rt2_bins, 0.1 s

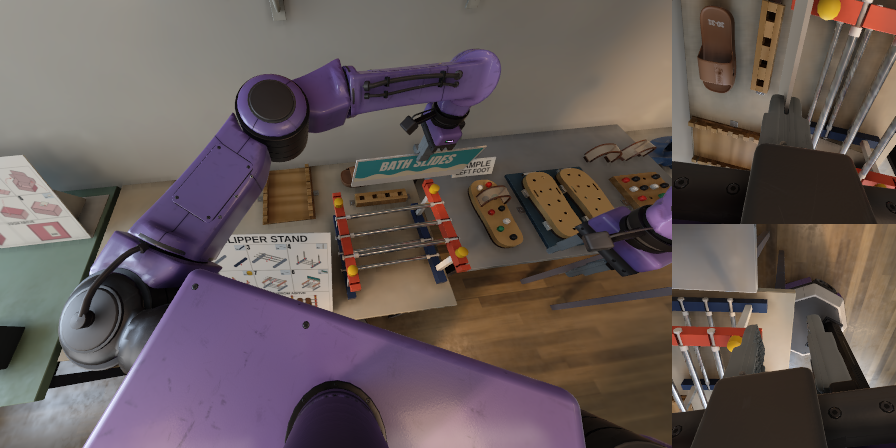R 379 -381 321, 0 0 -100, -78 -62 0, 40. L 580 -73 316, 11 5 -99, -89 -44 -12, 2. Base. Head 17 63. Camera 111 16 751, 43 14 -89, 30 -96 0

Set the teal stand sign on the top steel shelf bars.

0 128 128 128 128 128 128 146 122 139 126 127 127 128 255 128 128 128 128 128
